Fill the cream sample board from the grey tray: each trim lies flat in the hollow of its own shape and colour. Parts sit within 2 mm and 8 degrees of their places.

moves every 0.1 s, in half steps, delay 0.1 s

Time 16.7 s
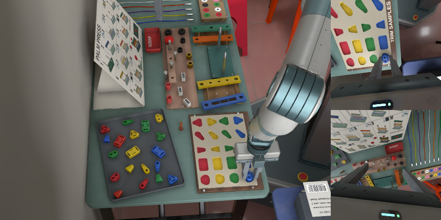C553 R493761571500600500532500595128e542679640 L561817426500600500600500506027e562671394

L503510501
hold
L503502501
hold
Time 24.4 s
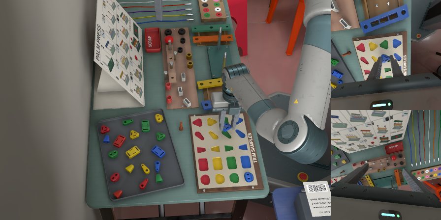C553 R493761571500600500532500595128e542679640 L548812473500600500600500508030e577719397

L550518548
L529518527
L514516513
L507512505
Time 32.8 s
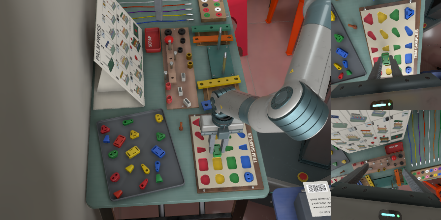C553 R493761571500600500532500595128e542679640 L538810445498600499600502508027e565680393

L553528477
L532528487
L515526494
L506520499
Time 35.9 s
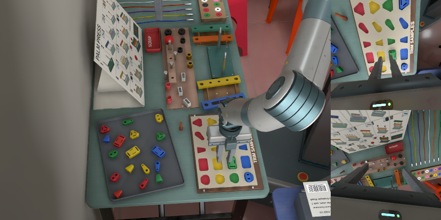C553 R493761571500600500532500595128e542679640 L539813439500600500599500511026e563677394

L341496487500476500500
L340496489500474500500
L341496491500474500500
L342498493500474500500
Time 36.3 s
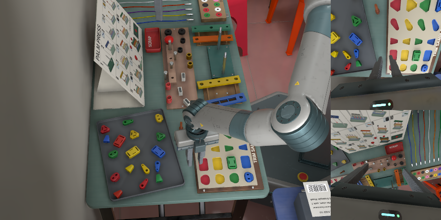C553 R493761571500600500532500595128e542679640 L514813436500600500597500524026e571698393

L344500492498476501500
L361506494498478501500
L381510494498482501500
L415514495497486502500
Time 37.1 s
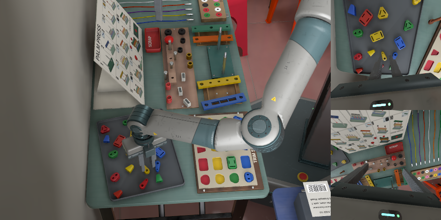C553 R493762571500600500532500595128e542679640 L477816434501600501591499542026e557728411

L500506500
hold
hold
hold
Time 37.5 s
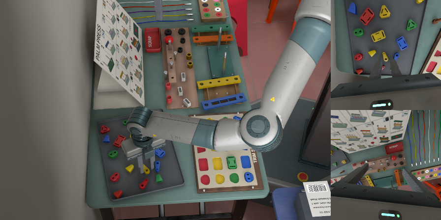C553 R493761571500600500532500595128e542679640 L476817434500600500590500543026e557729412

L503504501
L502510499
L502514499
L501512502
hold
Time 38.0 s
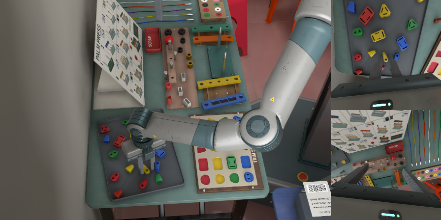C553 R493761571500600500532500595128e542679640 L476819434500600500590500543026e557730412

hold
hold
L502498499500500500489
hold
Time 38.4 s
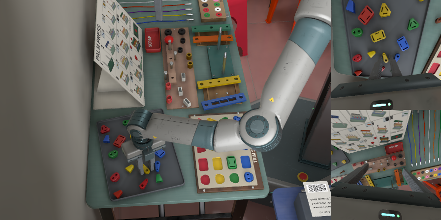C553 R493762571500600500532500595128e542679640 L476820434500600500590500543026e557730413

hold
L503496501
hold
L503496501500500500496
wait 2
L503480501
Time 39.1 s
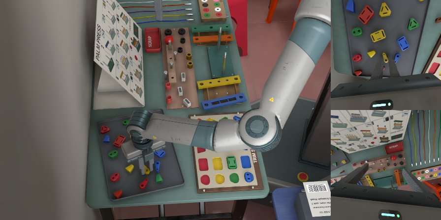C553 R493761571500600500532500595128e542679640 L476820434500600501590500543018e556730413

L503464501
L506454503
L514454508
L542464525
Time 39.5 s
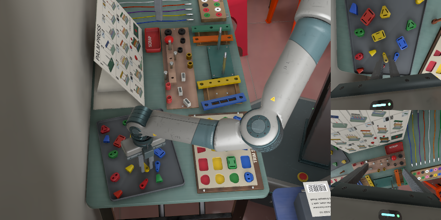C553 R493761571500600500532500595128e542679640 L477815434500600501590500543018e557728411

L574472541500498500500
L613484562
L643490578500496500500
L663496589502496499500
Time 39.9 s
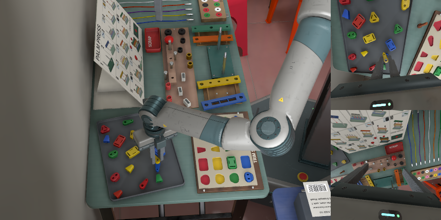C553 R493762571500600500532500595128e542679640 L488812440499600500590501544018e562723406

L669498595502494499500
L670500597
L665502593501494497500
L649508584
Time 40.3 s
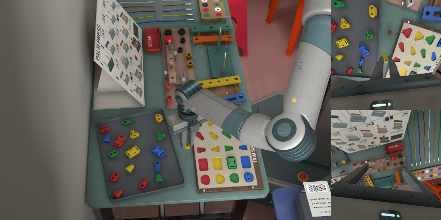C553 R493761571500600500532500595128e542679640 L514812455499600500589501546018e571717399

L626512569
L591516552502498499500
L563520533502498499500
L536520519
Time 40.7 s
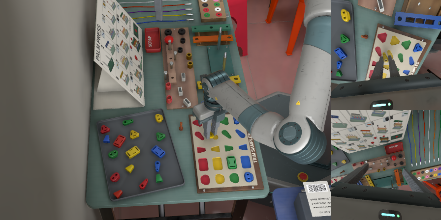C553 R493761571500600500532500595128e542679640 L533814465499600500588501548018e576719398

L518516511
L507512505
hold
hold
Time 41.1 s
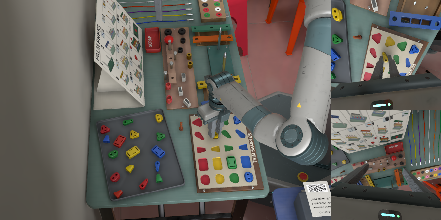C553 R493762571500600500532500595128e542679640 L536817467500600500587500548018e578722398

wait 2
L503504501
L503508501
L503510501
L501510502
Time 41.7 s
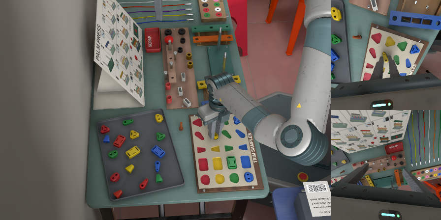C553 R493761571500600500532500595128e542679640 L536818467500600500588500548018e579723399

hold
L501504502500500500510
L502500499500500500505
hold
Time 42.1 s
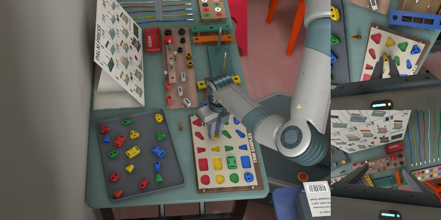C553 R493761571500600500532500595128e542679640 L536819467500600500588500548028e579724399

hold
hold
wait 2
L503476501
L503456501
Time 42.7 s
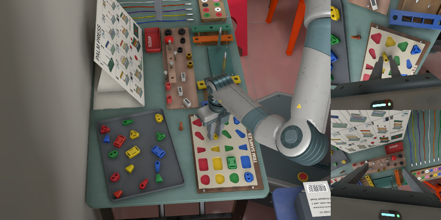C553 R493761571500600500532500595128e542679640 L536819467500600501588500548023e579724399

L499442503e489468488
L492442502500498500500
L465452504500492500500
L432466502500486500515
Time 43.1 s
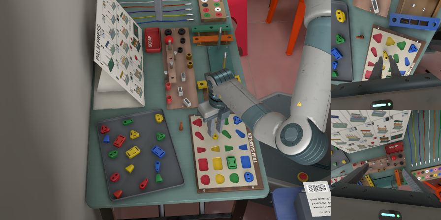C553 R493761571500600500532500595128e542679640 L535812467500600501587500549023e577719397

L386480502500478500500
L353490505500470500500
L329494507500466500500
L320494508498464501500
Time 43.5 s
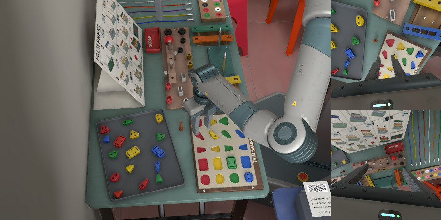C553 R493761571500600500532500595128e542679640 L520808467500600500582500557038e572724401

L316494508499464503500
L319496509499464503500
L327502506499464503500
L343508506498468501500
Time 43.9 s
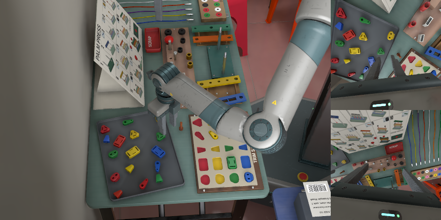C553 R493762571500600500532500595128e542679640 L491808468500600501569499572038e558736415

L374518505498474501500
L405526503499480503500
L441532501
L468534500
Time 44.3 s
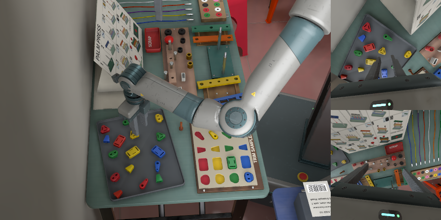C553 R493762571500600500532500595128e542679640 L469811469501600501557499582038e544740430

L488532500
L497528499
hold
L503510501
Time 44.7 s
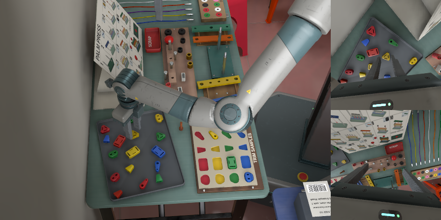C553 R493761571500600500532500595128e542679640 L464816469500600501554499584038e543742434

hold
hold
hold
hold
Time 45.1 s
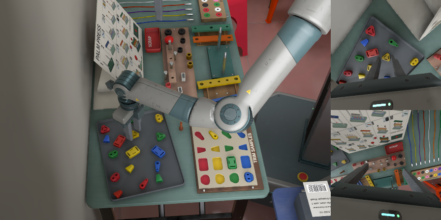C553 R493761571500600500532500595128e542679640 L464818469500600501554500584038e543743434

L503502501498498501500
L503508501
L503512501
L503510501
L503506501
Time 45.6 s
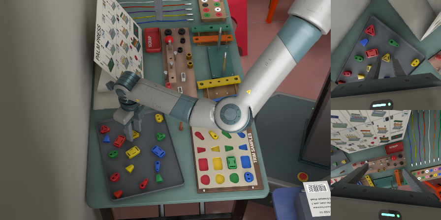C553 R493762571500600500532500595128e542679640 L464819469499600500554500584038e543743435

hold
hold
L501498502500500500488
hold
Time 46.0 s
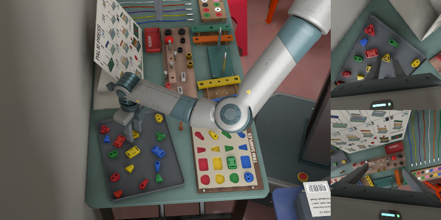C553 R493761571500600500532500595128e542679640 L465820469499600500554501584038e543744435

hold
hold
L503496501
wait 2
L503470501
L503444501
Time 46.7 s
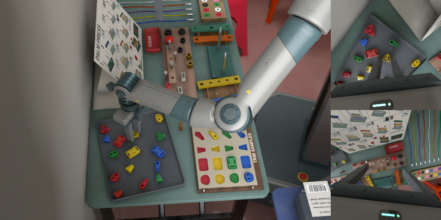C553 R493762571500600500532500595128e542679640 L464820469500600500554500584030e543744435

L503426501
L511428503
L539444508500498500500
L572460514
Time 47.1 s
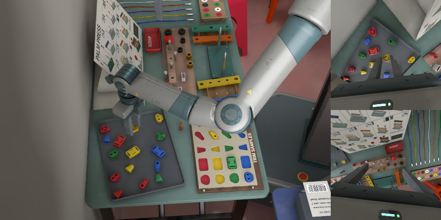C553 R493761571500600500532500595128e542679640 L465810469499600500554501584030e543741432

L616476522502494499500
L651486527501494497500
L675494532501492497500e592508439
L687496534501492497500e595506441
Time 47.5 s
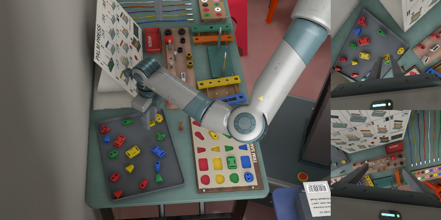C553 R493761571500600500532500595128e542679640 L483806472499600500551501586030e551740424

L691498537501492497500
L690500535501492497500
L677506533501492497500
L661512528
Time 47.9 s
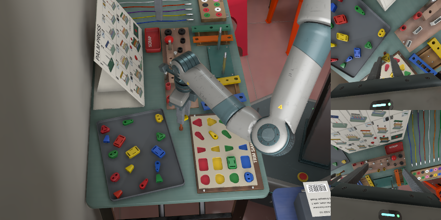C553 R493761571500600500532500595128e542679640 L512806478499600500547501588030e567740414

L628522524501494497500
L596532519
L560538512
L533542509
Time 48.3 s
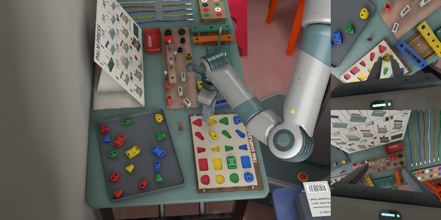C553 R494761571500600500532500595128e542679640 L531810481500600500545500589030e578741410

L515536503
L508530502
L503518501
hold
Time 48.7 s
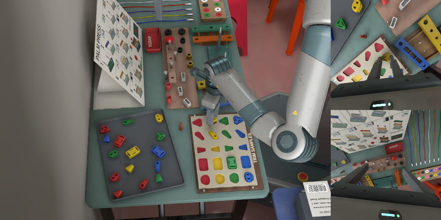C553 R493762571500600500532500595128e542679640 L534816482500600500545500589030e581743411

hold
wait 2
L501502502501500502500
L501504502
L501508502
